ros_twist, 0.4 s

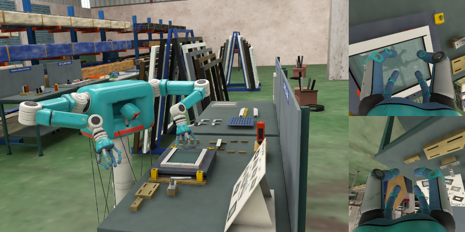R 445 -343 176, 58 -2 -82, 59 70 40, 44, tips 0 -29 123, 28 0 123, 0 29 123, -29 0 123. L 461 131 135, 40 -11 -91, 80 -45 41, 57, tips 0 36 123, 35 0 123, 0 -35 123, -36 0 123. Base. Camera 1685 -1109 712, -71 67 -22, 69 72 -5

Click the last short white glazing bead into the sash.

right_twist: {linear: {x: 0.000, y: 0.000, z: 0.000}, angular: {x: 0.00, y: 0.00, z: 0.00}}
right_gripper: {position: 0.044}
right_thumb: {thumb_x: 0.000, thumb_y: 0.000, thumb_z: 0.000}
right_index: {index_x: 0.000, index_y: 0.000, index_z: 0.000}
right_middle: {middle_x: 0.000, middle_y: 0.000, middle_z: 0.000}
right_ring: {ring_x: 0.000, ring_y: 0.000, ring_z: 0.000}
left_twist: {linear: {x: -0.042, y: 0.261, z: 0.024}, angular: {x: 0.52, y: -0.43, z: -0.67}}
left_gripper: {position: 0.057}
left_thumb: {thumb_x: 0.000, thumb_y: 0.000, thumb_z: 0.000}
left_index: {index_x: 0.000, index_y: 0.000, index_z: 0.000}
left_middle: {middle_x: 0.000, middle_y: 0.000, middle_z: 0.000}
left_ring: {ring_x: 0.000, ring_y: 0.000, ring_z: 0.000}
cmd_vel: {linear: {x: 0.000, y: 0.000}, angular: {z: 0.000}}
